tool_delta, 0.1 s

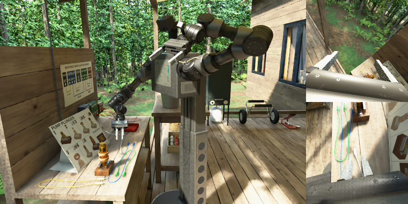R -243 566 1390, 1 84 -55, -100 -1 -3, 25. L 33 33 906, -72 50 -48, -61 -15 78, 110. Base. Camera 1471, -1 23 97, 100 3 0

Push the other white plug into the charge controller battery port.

R501499507503500496500 L500501499 B500500500
